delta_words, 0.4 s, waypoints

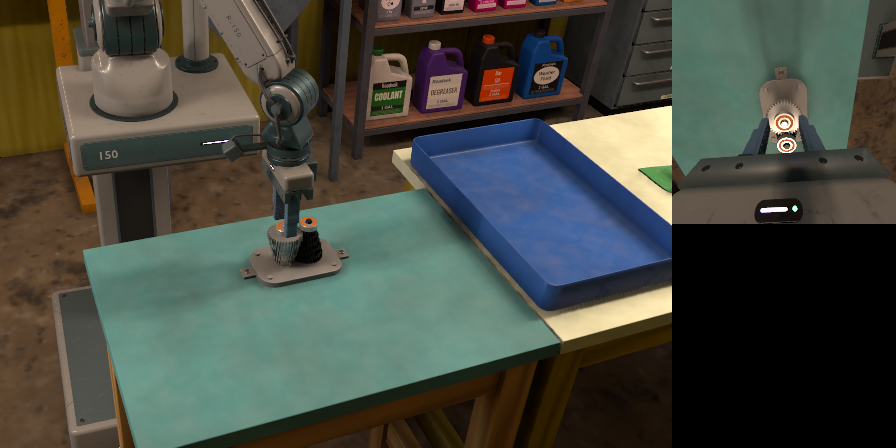R -30 779 1094, 0 100 0, -38 0 92, 41. Base. Camera 1676, 4 58 81, 100 -7 0

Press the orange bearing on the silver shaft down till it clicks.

R down 8 away 1 tipaway 0 B500500500
